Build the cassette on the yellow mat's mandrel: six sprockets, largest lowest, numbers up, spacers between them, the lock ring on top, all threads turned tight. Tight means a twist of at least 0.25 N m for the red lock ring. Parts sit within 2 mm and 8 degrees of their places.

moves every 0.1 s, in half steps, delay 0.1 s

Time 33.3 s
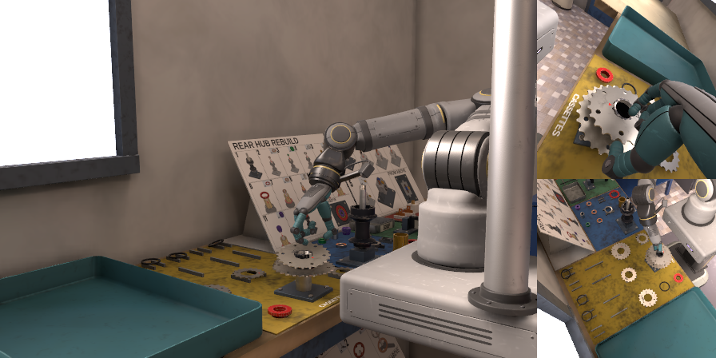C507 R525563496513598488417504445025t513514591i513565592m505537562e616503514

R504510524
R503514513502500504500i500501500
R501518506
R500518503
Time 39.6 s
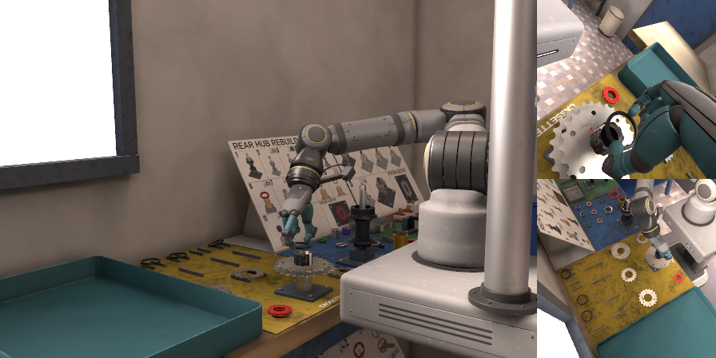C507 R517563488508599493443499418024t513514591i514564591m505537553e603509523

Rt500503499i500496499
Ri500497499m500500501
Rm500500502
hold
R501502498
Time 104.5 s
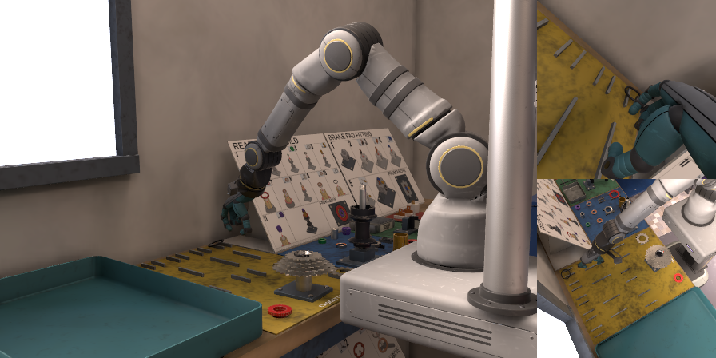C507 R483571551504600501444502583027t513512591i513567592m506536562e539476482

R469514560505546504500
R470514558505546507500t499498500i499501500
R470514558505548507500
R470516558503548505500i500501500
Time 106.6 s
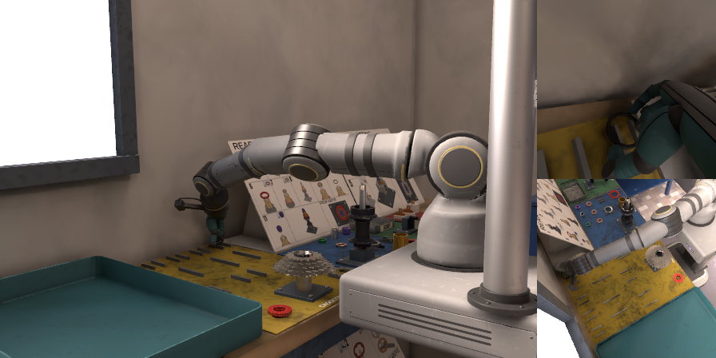C507 R469585576498600504510496599030t512510591i513569592m506536562e522520492

Rt501505500i500496500
hold
Rt500505500i500495500
Rt500500499i500499499
Rt500501499i501497499m500500499
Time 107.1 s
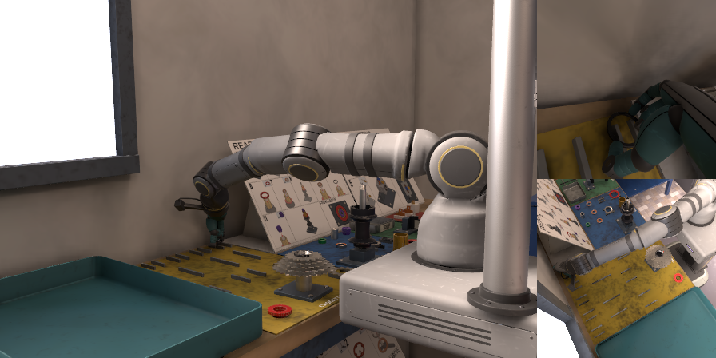C507 R469585576498600504510496599025t513514591i513565592m506536562e522520492

Rt500504499i501495498m500500497
Rt500506499i501494498
R503496500m500500497
R503490500t501506499i501494499m500500497
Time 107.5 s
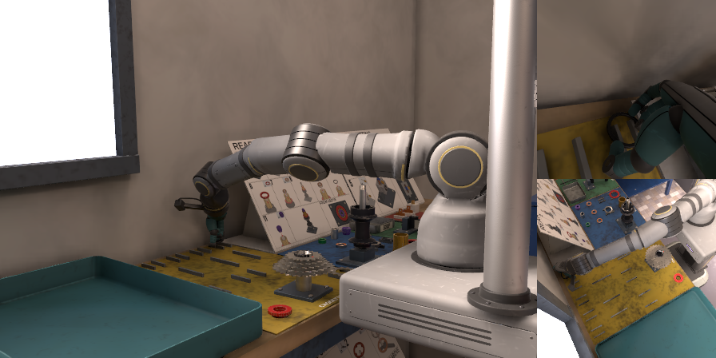C507 R469584576498600504510496599024t513514590i514564591m506537560e522520492

R503480500
R503472500m500500497
R503472500
R503480500
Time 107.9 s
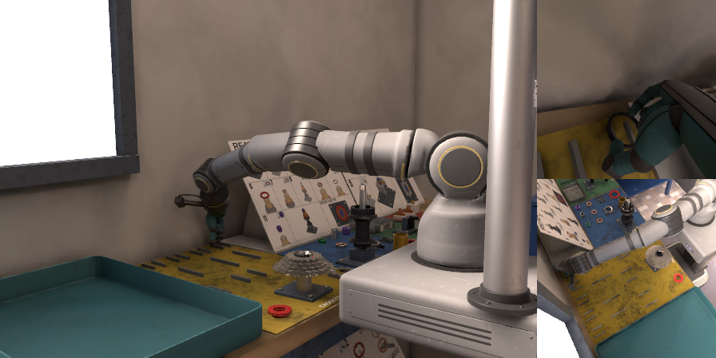C507 R469582576498600504510496599023t514515590i514564591m506537557e522518491

R503488500m500500498
R504494498498500499500
hold
Rm500501499
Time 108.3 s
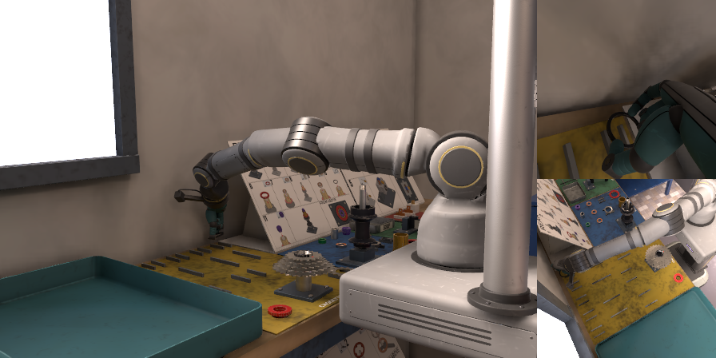C507 R469579576498600504510496599023t514515590i514564591m506537554e522517491

hold
hold
R503500500e505494509
Re510486516
Re513482521
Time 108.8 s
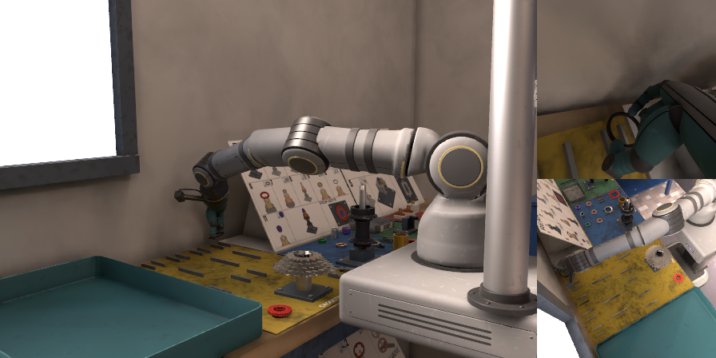C507 R469580576499600503510497599023t514515590i514564591m506538553e522516492

Re513484521
R501496498e515484520
R511492480502502501500e506456492
R524484455503508505500e494426456
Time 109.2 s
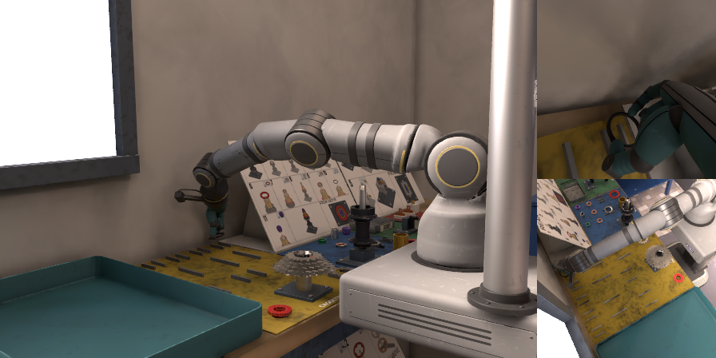C507 R469580576499600503510497599023t514515590i514564591m506538553e524513495

R541478422505512507500
R556470401504516508500
R565468390504518508500
R569466386502520510500
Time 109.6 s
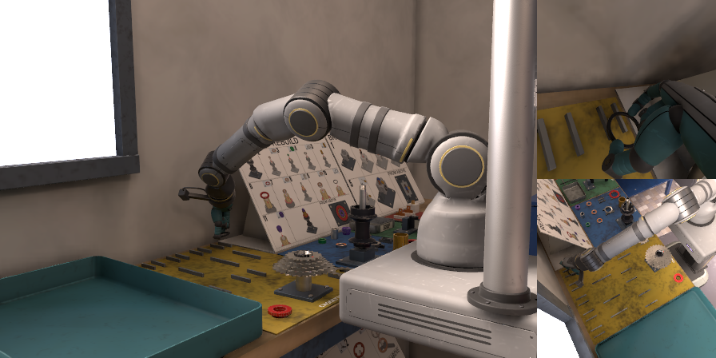C507 R474577566496600506516495599023t514515590i514564591m506538553e524498484

R569468386504520508500
R569468386502520510500
R569468386502520510500
R569466386502520510500
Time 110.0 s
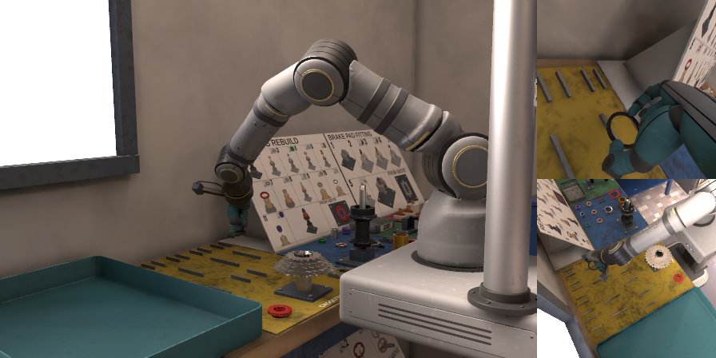C507 R485571546490599509527494596023t514515590i514564591m506538553e528484465

R569466385502520510500
R567466384502522510500
R567468384502522510500
R567470384502520510500
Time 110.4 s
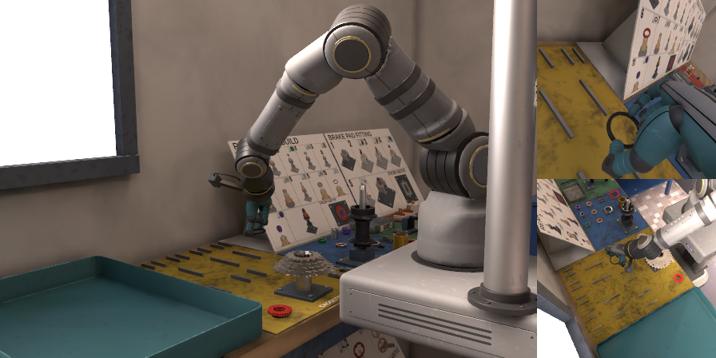C507 R496565527485598512538495592023t514515590i514564591m506538553e538474449

R567476384502520510500
R567486384501520508500e597468458
R567496387501520508500e591474469
R564502392501518508500
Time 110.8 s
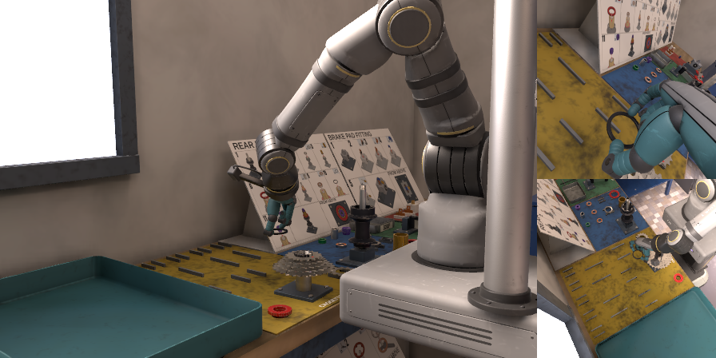C507 R507561507480597515548496588023t514515590i514564591m506538553e554468438

R554510412501516508500
R539518437499514507500e533496486
R522518464e512500495
Re503500500
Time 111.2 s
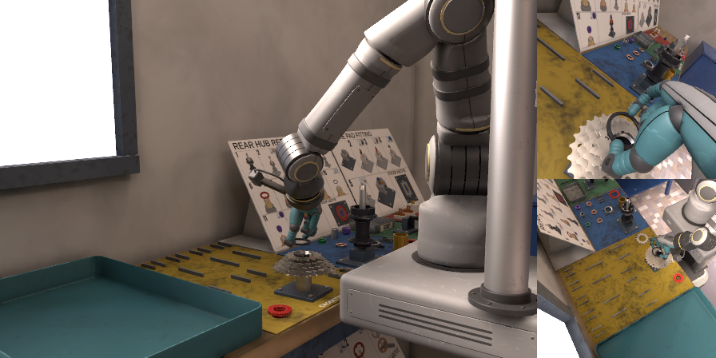C507 R517563491476596518556499583023t514515590i514564591m506538553e566465434

hold
hold
hold
R502502501501500496500
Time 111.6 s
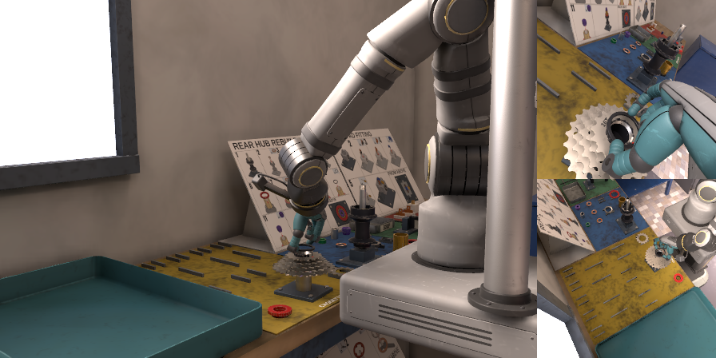C507 R518565489476595518558499582023t514515590i514564591m506538553e566465434

R502508501502500494500
R502510501502500494500
R503510500
R503508500
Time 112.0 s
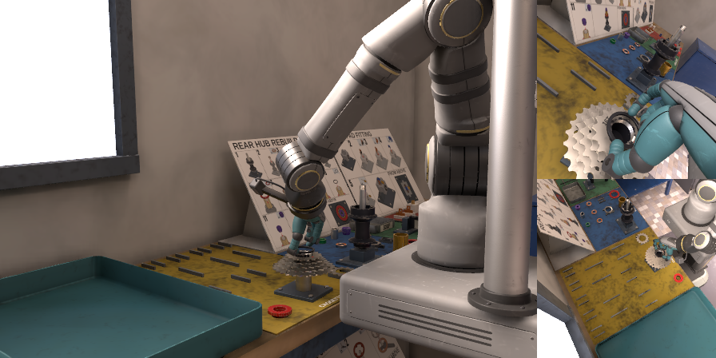C507 R518566489479596519558497582023t514515590i514564591m506538553e564467433

R503508500t501504499i500495499
Rt500501500i500498500
Rt500499500i500501500
Rt499498500i500501500
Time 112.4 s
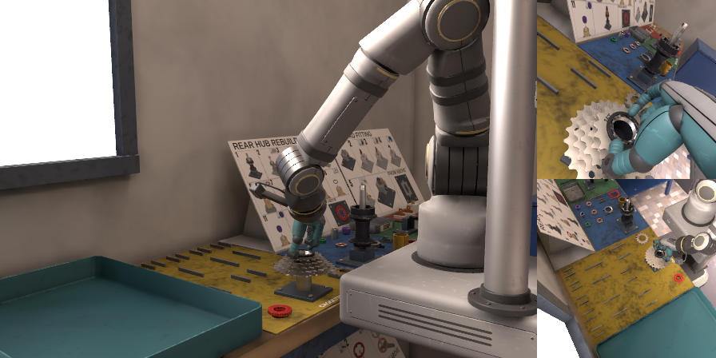C507 R518567489479596519558497582024t514515591i514564592m506538553e563468432

Rt499498500i500502500
Rt498497500i500504500m500499503
Rt499497500m500499506
Rt500498500i499502500m500499506
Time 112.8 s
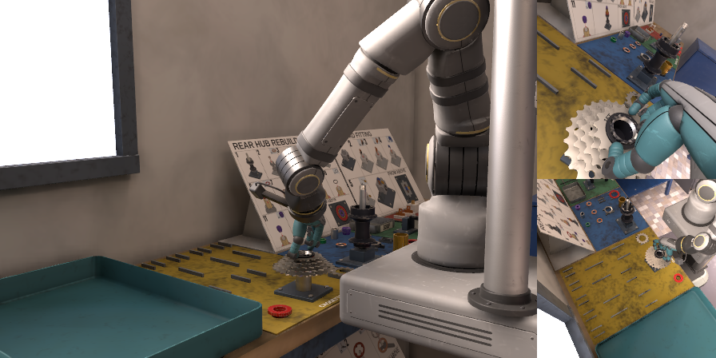C507 R518567489479596519558497582028t513512590i514567591m506537555e563468432

Ri499501500m500500504
Rt500499500
Rt500499500
hold
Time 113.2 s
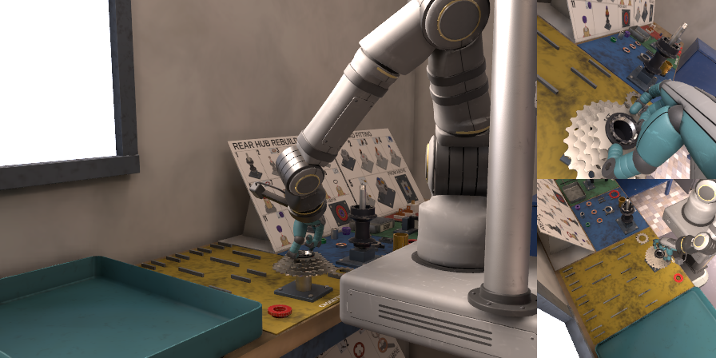C507 R518567489479596519558497582029t513511591i513568591m506537560e563467432

hold
R502486501t500499500
R505472504498504499500t500502500i500497500m500500503
R519466521496512499500t500502500i500498500m500500502
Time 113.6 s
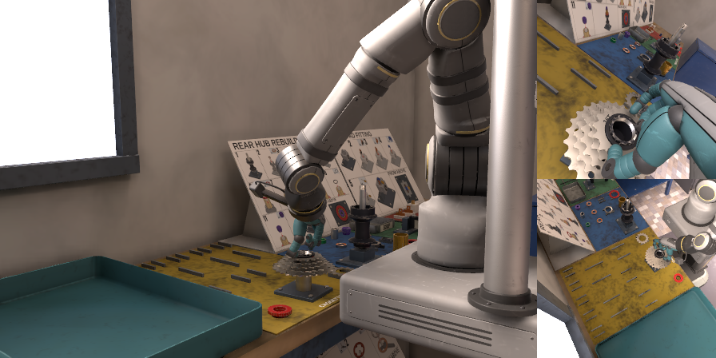C507 R518566489479596519558497581030t513510591i513568591m506537560e563467432

R535470542493524499500t500505499i500496499m499500500
R550480559491532498500t501504500i501496500m500500501e502478548
R558490568490536497500t501504500i501495500m500500501
R558500568490538497500t501503500i501495500
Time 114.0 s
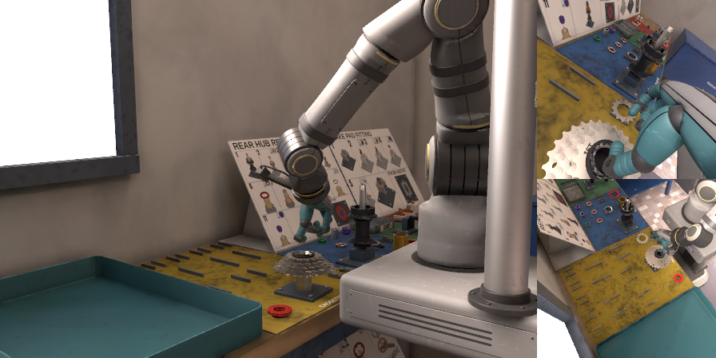C507 R523561496483597517568500573023t513514590i514563591m505536562e566464438

R556510564490540497500t500505500i500495500
R546526554490540497500t501507500i500495500
R535544542491540495500t500499500i500499500
R523564529493540496500t500500499i501496499m500500498
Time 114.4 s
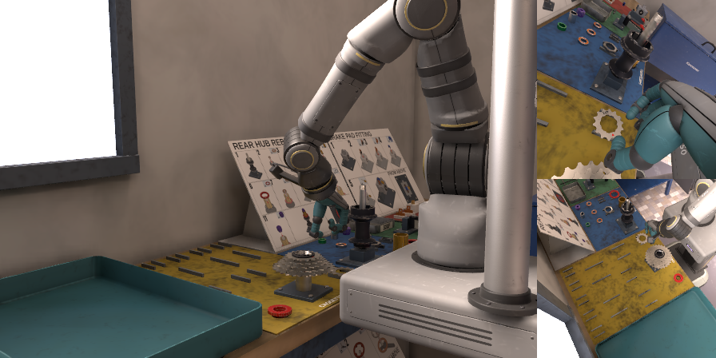C507 R532564507488598514584502555014t514520591i514557591m505536563e560463444

R516576518493540496500t500501500i500498500m499500500
R513572513493534496500t500503500m500500501
R511558509494526498500t501504501m500500501
R508534506t500501500i500498500
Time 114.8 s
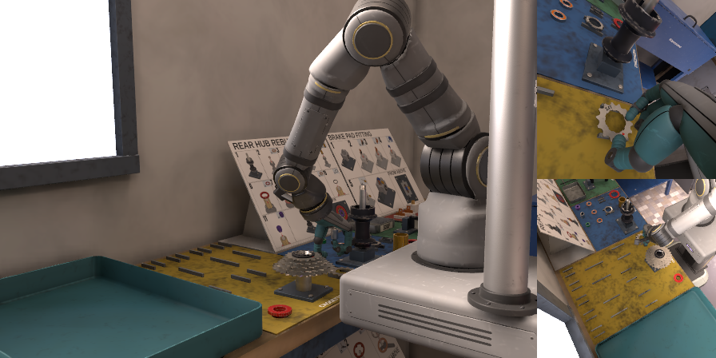C507 R535576510494599512594501535013t514521590i514556591m505536562e543471447

Rt500503499i500496499m500500498
R503502500499502502500t500499500i500500501m500501500
R503500500t500502499i500498499m500500499
Rt500501500i500501500m500500501
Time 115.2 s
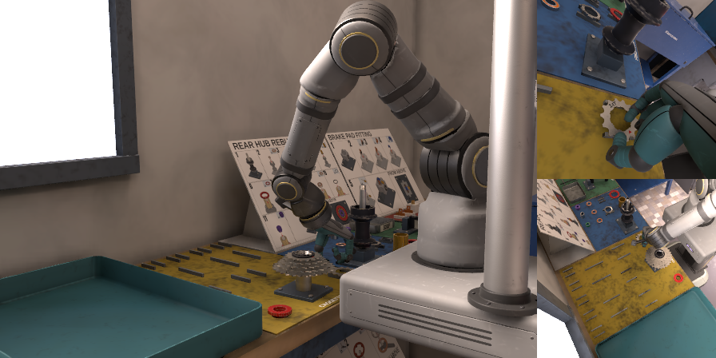C507 R535579511495599511595502531010t514523590i515554591m505537562e538474448

Ri500501500
R502504501
R502516501
R502524501
R503526500
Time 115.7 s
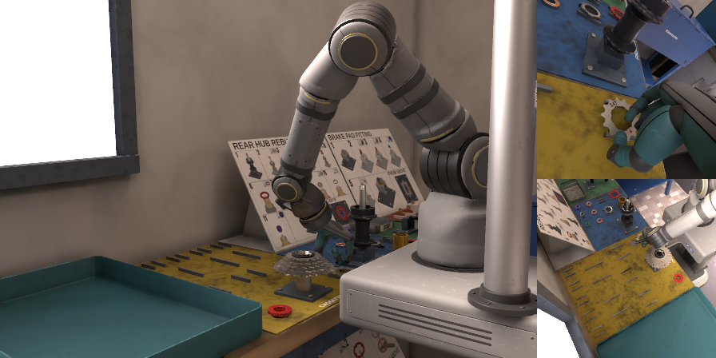C507 R535580511494599511595502531009t514524590i515555591m505536562e538475449

R501520498
hold
hold
R503500500
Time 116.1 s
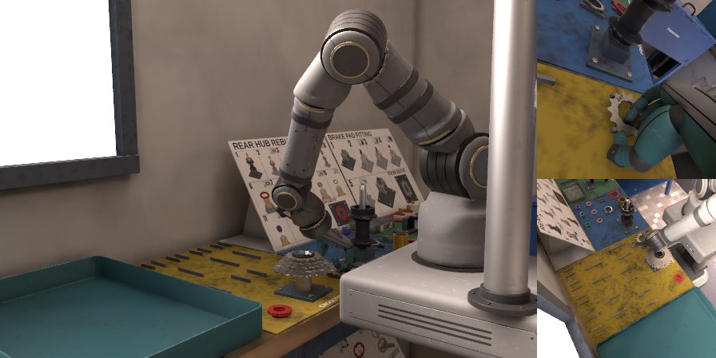C507 R535584511495599511595502531009t514524590i515555591m505536562e535477449

Rt500504500i500495500
hold
hold
Ri501495500
